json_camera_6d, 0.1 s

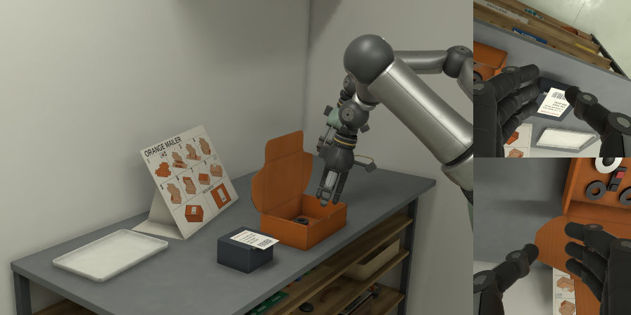R 301 -31 1924, -30 85 44, -41 31 -86, 28, tips 0 -24 145, 23 22 146, 0 22 146, -23 22 146. L 236 106 1546, -25 93 28, -31 20 -93, 28, tips 0 23 145, 23 -22 147, 0 -22 147, -23 -22 147. Base. Camera 721, 2 -96 -27
{"right": {"position": [0.301, -0.031, 1.924], "rotation": [0.863, 0.436, -0.256, -0.409, 0.307, -0.859], "gripper": 0.028, "thumb": [0.000, -0.024, 0.145], "index": [0.023, 0.022, 0.146], "middle": [0.000, 0.022, 0.146], "ring": [-0.023, 0.022, 0.146]}, "left": {"position": [0.236, 0.106, 1.546], "rotation": [0.917, 0.322, -0.235, -0.308, 0.200, -0.930], "gripper": 0.028, "thumb": [0.000, 0.023, 0.145], "index": [0.023, -0.022, 0.147], "middle": [0.000, -0.022, 0.147], "ring": [-0.023, -0.022, 0.147]}, "base": [0.000, 0.000, 0.000]}

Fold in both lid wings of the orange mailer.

{"right": {"position": [0.303, -0.035, 1.928], "rotation": [0.901, 0.403, -0.161, -0.316, 0.354, -0.880], "gripper": 0.028, "thumb": [0.000, -0.024, 0.145], "index": [0.023, 0.022, 0.147], "middle": [0.000, 0.022, 0.146], "ring": [-0.023, 0.022, 0.147]}, "left": {"position": [0.217, 0.096, 1.559], "rotation": [0.849, 0.378, -0.369, -0.450, 0.153, -0.880], "gripper": 0.028, "thumb": [0.000, 0.023, 0.145], "index": [0.023, -0.022, 0.147], "middle": [0.000, -0.022, 0.147], "ring": [-0.023, -0.022, 0.147]}, "base": [0.000, 0.000, 0.000]}
